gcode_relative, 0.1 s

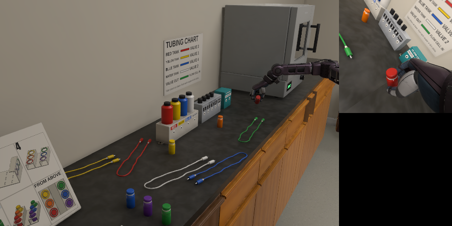R 579 -292 72, -1 -2 -100, 90 44 -2, 21, tips 14 21 104, 20 55 105, 5 56 105, -9 36 47, -18 35 43. Base. Camera 3 1482 653, 52 -78 -35, -83 -56 1

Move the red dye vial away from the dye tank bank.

G91 G1 X1.5 Y-5.2 Z-1.1 A1.9 B0.9 C-2.7 S6.4
